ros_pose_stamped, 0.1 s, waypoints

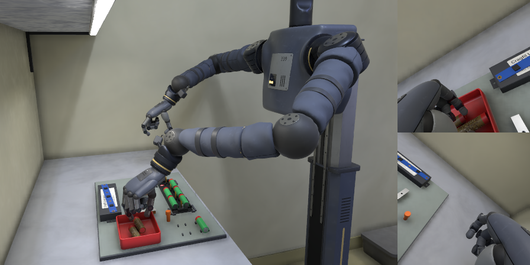R 460 -356 154, 0 0 -100, 100 -1 0, 37, tips 15 11 113, 15 83 114, 7 44 74, -10 40 66, -21 39 60. L 610 113 56, 2 -7 -100, -99 -13 -1, 15, tips 15 -26 124, 15 -68 126, 7 -43 74, -10 -40 66, -21 -40 59. Base. Camera 716 955 477, -30 -92 -23, -95 31 -1
right_pose: {position: {x: 0.4599, y: -0.3557, z: 0.1537}, orientation: {x: 0.710, y: 0.704, z: 0.000, w: 0.000}}
right_gripper: {position: 0.0371}
right_thumb: {thumb_x: 0.0153, thumb_y: 0.0111, thumb_z: 0.1128}
right_index: {index_x: 0.0150, index_y: 0.0826, index_z: 0.1135}
right_middle: {middle_x: 0.0065, middle_y: 0.0438, middle_z: 0.0742}
right_ring: {ring_x: -0.0096, ring_y: 0.0403, ring_z: 0.0663}
right_little: {little_x: -0.0214, little_y: 0.0392, little_z: 0.0597}
left_pose: {position: {x: 0.6097, y: 0.1131, z: 0.0559}, orientation: {x: 0.753, y: -0.657, z: 0.030, w: 0.023}}
left_gripper: {position: 0.0147}
left_thumb: {thumb_x: 0.0149, thumb_y: -0.0259, thumb_z: 0.1242}
left_index: {index_x: 0.0154, index_y: -0.0678, index_z: 0.1257}
left_middle: {middle_x: 0.0067, middle_y: -0.0433, middle_z: 0.0737}
left_ring: {ring_x: -0.0098, ring_y: -0.0401, ring_z: 0.0656}
left_little: {little_x: -0.0211, little_y: -0.0398, little_z: 0.0591}
base: {forward: 0.0000, left: 0.0000, turn_left: 0.000}

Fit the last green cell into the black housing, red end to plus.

right_pose: {position: {x: 0.4604, y: -0.3553, z: 0.1541}, orientation: {x: 0.710, y: 0.704, z: 0.006, w: -0.002}}
right_gripper: {position: 0.0370}
right_thumb: {thumb_x: 0.0151, thumb_y: 0.0106, thumb_z: 0.1125}
right_index: {index_x: 0.0153, index_y: 0.0823, index_z: 0.1128}
right_middle: {middle_x: 0.0066, middle_y: 0.0438, middle_z: 0.0743}
right_ring: {ring_x: -0.0097, ring_y: 0.0403, ring_z: 0.0656}
right_little: {little_x: -0.0208, little_y: 0.0393, little_z: 0.0591}
left_pose: {position: {x: 0.5432, y: 0.1351, z: 0.0759}, orientation: {x: 0.752, y: -0.658, z: 0.024, w: 0.024}}
left_gripper: {position: 0.0123}
left_thumb: {thumb_x: 0.0152, thumb_y: -0.0271, thumb_z: 0.1240}
left_index: {index_x: 0.0148, index_y: -0.0663, index_z: 0.1250}
left_middle: {middle_x: 0.0067, middle_y: -0.0434, middle_z: 0.0738}
left_ring: {ring_x: -0.0098, ring_y: -0.0401, ring_z: 0.0667}
left_little: {little_x: -0.0211, little_y: -0.0393, little_z: 0.0595}
base: {forward: 0.0000, left: 0.0000, turn_left: 0.001}
